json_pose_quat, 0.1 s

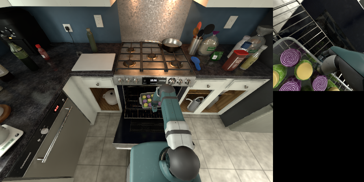R 623 -19 527, 65 7 -76, -75 -10 -65, 2, tips 16 48 121, 24 66 125, 7 65 124. Base. Head 0 50. Camera 19 173 1539, 64 0 -77, 0 -100 0
{"arm": {"position": [0.623, -0.019, 0.527], "rotation": [0.258, -0.702, 0.621, -0.235], "gripper": 0.002, "thumb": [0.016, 0.048, 0.121], "index": [0.024, 0.066, 0.125], "middle": [0.007, 0.065, 0.124]}, "base": [0.000, 0.000, 0.000], "head": [0.002, 0.873]}

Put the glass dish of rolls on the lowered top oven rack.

{"arm": {"position": [0.624, -0.019, 0.525], "rotation": [0.259, -0.700, 0.622, -0.236], "gripper": 0.000, "thumb": [0.020, 0.074, 0.107], "index": [0.021, 0.047, 0.119], "middle": [0.005, 0.049, 0.117]}}
